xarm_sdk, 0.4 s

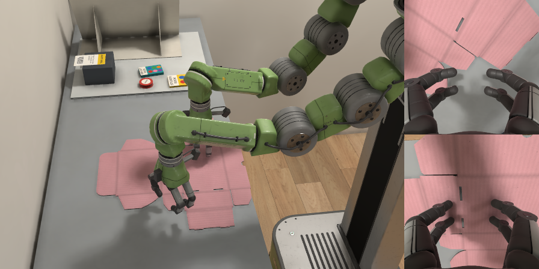R 536 -53 20, 0 0 -100, 0 100 0, 69, tips 18 -42 145, 18 43 145, -18 43 145, -18 -43 145. L 642 204 52, 1 -1 -100, -53 85 -2, 48, tips 18 32 131, 18 -32 131, -18 -32 131, -18 31 131. Base. Camera 668 1069 987, -9 -77 -63, -99 12 0
right.set_servo_cartesian([536.2, -52.6, 19.7, 180.0, -0.1, -179.9])
right.set_gripper_position(467)
right.move_thumb(18.4, -41.9, 144.6)
right.move_index(18.4, 43.3, 144.5)
right.move_middle(-18.4, 42.9, 144.6)
right.move_ring(-18.4, -43.3, 144.5)
left.set_servo_cartesian([642.2, 203.7, 51.9, -179.1, 0.4, -147.9])
left.set_gripper_position(321)
left.move_thumb(18.4, 31.5, 130.9)
left.move_index(18.4, -32.1, 130.8)
left.move_middle(-18.4, -32.2, 131.0)
left.move_ring(-18.4, 31.3, 130.7)
base.move(0.0, 0.0, 0.0)

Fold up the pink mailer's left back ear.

right.set_servo_cartesian([535.1, -52.2, 8.2, 179.9, -0.1, -179.9])
right.move_thumb(18.4, -42.0, 144.9)
right.move_index(18.4, 43.2, 145.1)
right.move_middle(-18.4, 42.7, 145.2)
right.move_ring(-18.4, -43.2, 145.1)
left.set_servo_cartesian([657.9, 200.5, 52.8, -174.0, -0.5, -141.8])
left.set_gripper_position(320)
left.move_thumb(18.4, 31.8, 130.1)
left.move_index(18.4, -32.2, 130.8)
left.move_middle(-18.4, -32.6, 130.9)
left.move_ring(-18.4, 31.6, 130.5)
base.move(-0.2, 0.2, 0.0)
